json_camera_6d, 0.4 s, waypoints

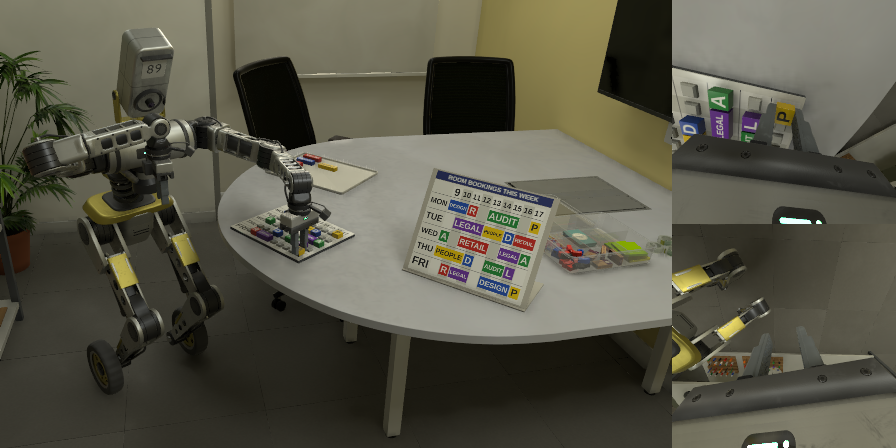R -491 -76 1766, -3 90 44, 48 40 -78, 35. L -107 72 1817, -4 90 44, -67 30 -67, 23. Base. Camera 896, 4 -90 -44
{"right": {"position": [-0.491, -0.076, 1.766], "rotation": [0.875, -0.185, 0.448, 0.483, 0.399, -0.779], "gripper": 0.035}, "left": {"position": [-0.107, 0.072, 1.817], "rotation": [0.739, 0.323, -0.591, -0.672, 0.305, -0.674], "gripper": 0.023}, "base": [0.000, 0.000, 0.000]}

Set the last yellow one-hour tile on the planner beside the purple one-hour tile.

{"right": {"position": [-0.491, -0.076, 1.766], "rotation": [0.875, -0.185, 0.448, 0.483, 0.399, -0.779], "gripper": 0.035}, "left": {"position": [-0.107, 0.077, 1.820], "rotation": [0.739, 0.322, -0.591, -0.672, 0.305, -0.675], "gripper": 0.000}, "base": [0.000, 0.000, 0.000]}
